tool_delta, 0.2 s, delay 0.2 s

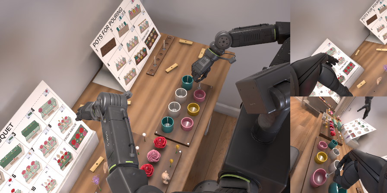R 192 1069 861, -7 100 -5, -83 -9 -55, 0, tips 14 31 91, 16 44 92, 5 36 61, -8 34 54, -18 33 49. L -190 861 538, 0 100 0, 83 0 -56, 81, tips 13 10 103, 18 -89 104, 3 -90 105, -11 -90 102, -24 -88 86. Base. Camera 1993, -3 81 59, 100 4 0

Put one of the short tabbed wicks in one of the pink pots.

R509500529499501496500t500501500i500499500m501500501r500500500l500500500 L500499500
